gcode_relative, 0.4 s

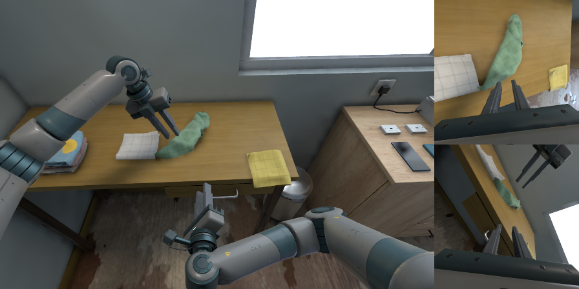R 467 24 878, 94 -1 -33, 27 -58 77, 30. L 665 133 948, 0 -34 -94, 0 -94 34, 28. Base. Head -3 49. Camera 134 -1 1488, 66 -3 -75, -5 -100 0

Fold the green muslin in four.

T1 G91 G1 X-0.2 Y-0.1 Z0.1
T2 G91 G1 X-0.2 Y-0.1 Z0.1
M100 (base) 2.4 64.4 -0.1
